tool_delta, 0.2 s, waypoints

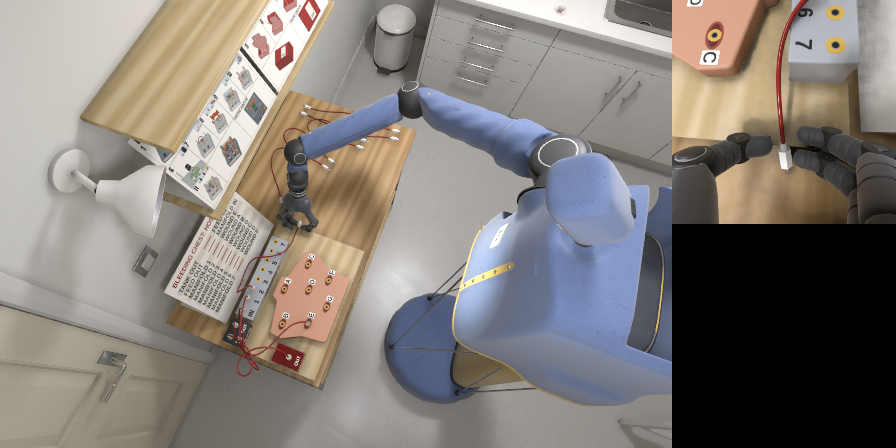R -158 1600 639, -6 92 -39, -93 9 35, 25, tips 0 -24 158, 15 23 160, -15 23 160. Base. Camera 2438, 0 93 38, 100 0 0

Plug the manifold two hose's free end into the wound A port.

R500500500500500500494t500505500i500495500m500496500 B500500500
